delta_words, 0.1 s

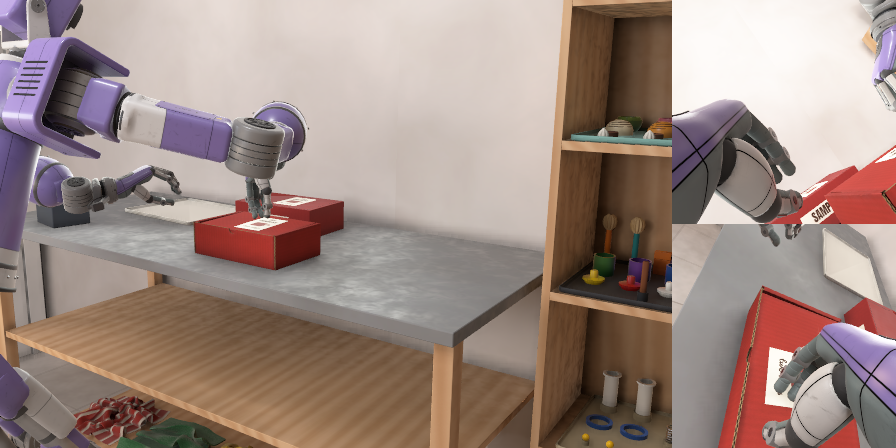R -168 310 1546, 10 99 -14, -56 17 81, 30, tips 16 25 124, 22 70 126, 4 70 125, -12 70 121. L -405 297 1680, 76 53 38, -47 85 -24, 16, tips 15 -31 125, 21 -62 125, 4 -62 125, -12 -63 122. Base. Camera 433, 0 21 98, 100 -1 0

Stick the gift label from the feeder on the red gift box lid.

R right 36 up 18 near 26 tipaway 0t500500500i500500500m500501500r500500500 L down 1 tipaway 0t500500500i500500500m500500500r500500500 B500500500
